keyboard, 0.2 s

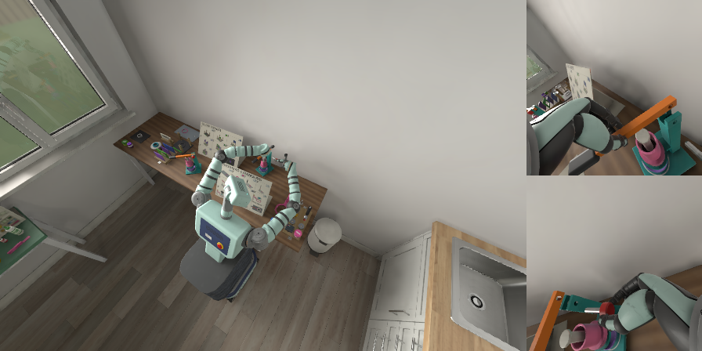R 131 1184 989, -80 34 49, 59 59 56, 11, tips 14 23 105, 13 54 105, 6 38 53. L 3 1147 1005, 24 96 16, 72 -6 -69, 8, tips 13 -29 105, 19 -48 105, 3 -50 105. Base. Camera 1370, 1 82 58, 100 -2 0

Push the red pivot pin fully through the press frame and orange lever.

R> a1 f2 w14 k1 e3 j4 x11 L> x8
